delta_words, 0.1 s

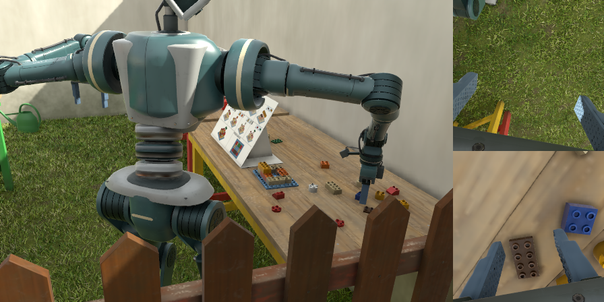R 467 607 1133, -1 100 1, 37 0 93, 56. L -484 370 1367, 0 100 0, -93 0 35, 110. Base. Camera 653, 1 37 93, 100 -2 0

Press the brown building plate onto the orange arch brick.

R right 26 down 18 near 21 cw 2 L right 0
